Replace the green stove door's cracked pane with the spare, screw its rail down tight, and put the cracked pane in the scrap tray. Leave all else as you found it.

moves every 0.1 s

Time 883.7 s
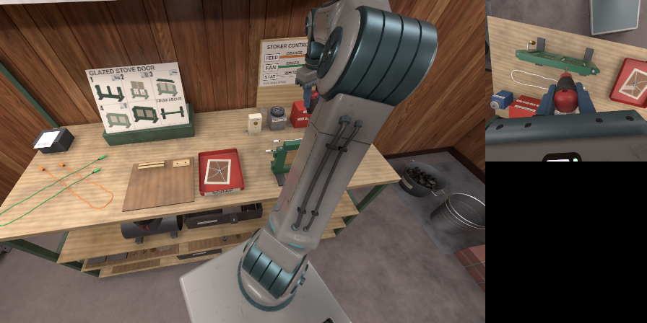C550 R555595398515599500413513453031e538524313 E472550

R430500487498483495500
R430501487498483495500
R430504487498483495500
R431507487498483495500
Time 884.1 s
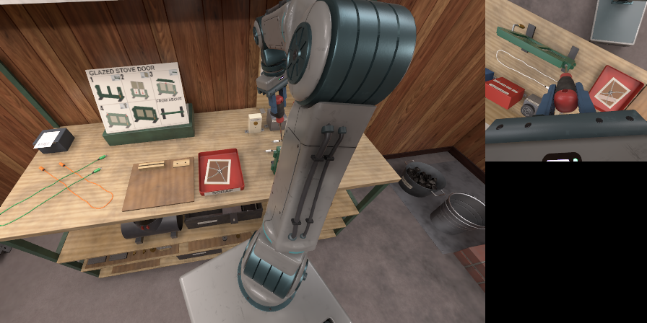C550 R527596393523597502427518434031e527520307 E472550

R434511488497484495500e488500502
R436516488496485496500e492502510
R439522489496486496500e493505518
R440526489495486496500
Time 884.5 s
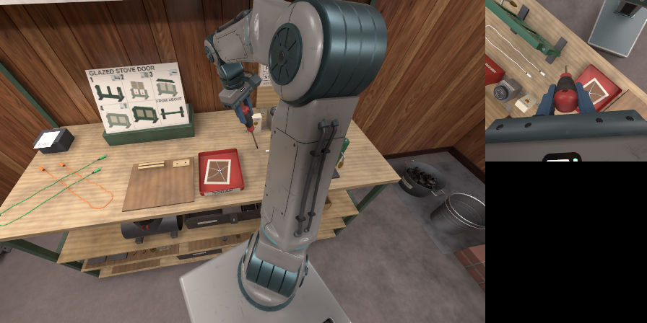C550 R501604388529596502444519419031e522521310 E472550

R440528489495486495500
R441528489495486495500
R441528489495486495500
R440528489495486496500
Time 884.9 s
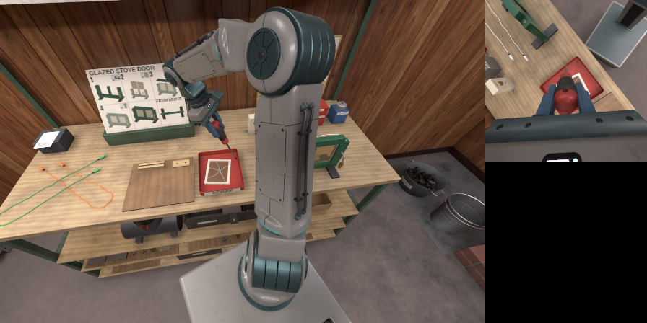C550 R477615383535593502463516409031e516526324 E472550

R440529489495486496500
R441529489496486496500e467527536
R441528488496487495500e463530534
R441528489495487495500
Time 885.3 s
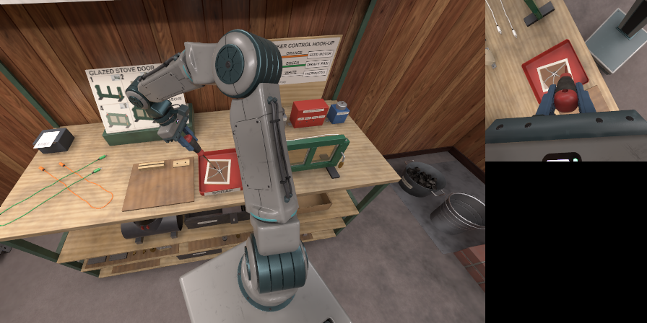C550 R453627378541591503482511402031e503537338 E472550

R440528489495486496500
R441529489495486496500
R441528489495486496500
R442529489495486495500
